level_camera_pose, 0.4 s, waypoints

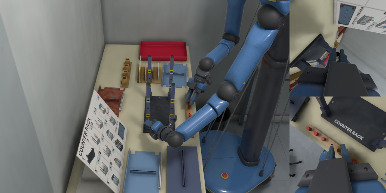R 241 1158 1387, -37 87 -34, -67 0 74, 25. L 13 1133 1181, -52 34 78, -50 -87 4, 13. Base. Camera 1246, 0 63 78, 100 0 0
R560789597463587466433500574025 L503783545448534578450413504013 B500500500

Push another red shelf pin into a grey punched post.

L502783546447532579450413502000
